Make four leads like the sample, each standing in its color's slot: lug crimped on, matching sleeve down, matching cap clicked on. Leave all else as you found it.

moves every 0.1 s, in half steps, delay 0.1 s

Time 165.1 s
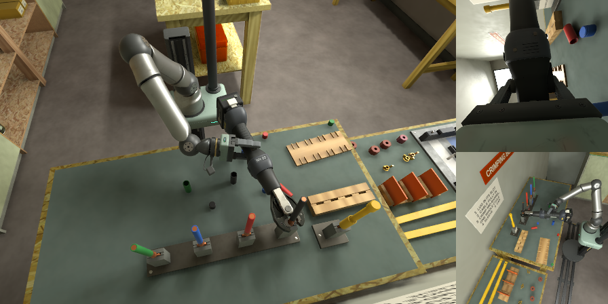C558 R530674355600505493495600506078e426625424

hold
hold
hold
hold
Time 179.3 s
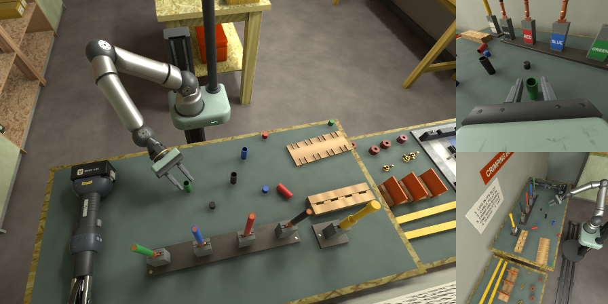C558 R468699334567541438432500427034e384643443

R500504500
hold
hold
R500498500500500500497
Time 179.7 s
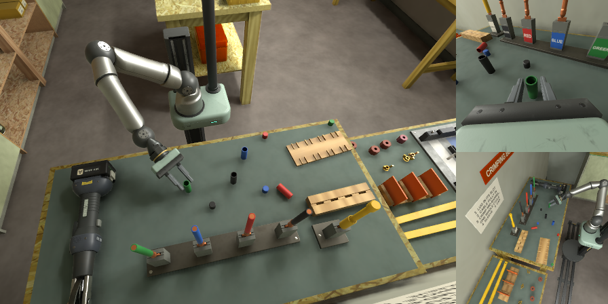C558 R467699334567541438432500427031e383644443

R500498500500500500496
hold
R500500500500500500497
hold
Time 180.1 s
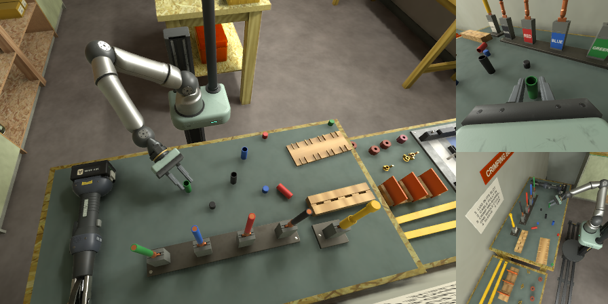C558 R467699334567541438432500427027e383644443

R500500500500500500497
hold
R500500500500500500497
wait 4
R500476496
